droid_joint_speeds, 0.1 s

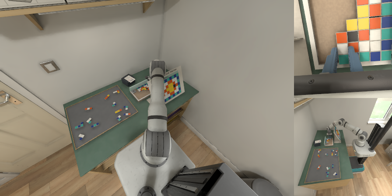R joints 39 70 60 12 60 -136, 600 -380 45, -1 25 -97, 100 0 -1, 21. Torso joints 561. Base. Head -36 51. Camera -14 106 827, 51 -37 -78, -58 -81 0

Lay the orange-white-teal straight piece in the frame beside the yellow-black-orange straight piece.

[0.00, 0.00, 0.00, 0.00, 0.00, 0.00, 0.68, 0.000, 0.000, 0.000, 0.00, 0.00, 0.00]
